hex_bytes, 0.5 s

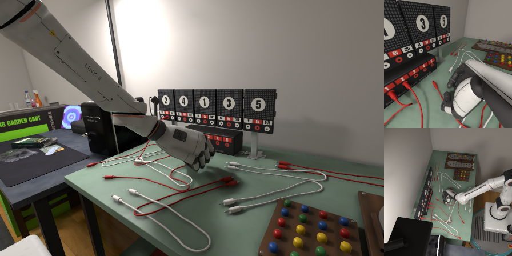R 1 293 609, 16 83 54, 96 0 -29, 4, tips 24 48 155, 25 85 157, 9 62 105, -14 57 94, -30 55 85. Base. Camera 1097, -2 28 96, 100 6 0

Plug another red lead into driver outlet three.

94C80375A5D7892AF7F94800800800800800800800800800800800800800800800800800800
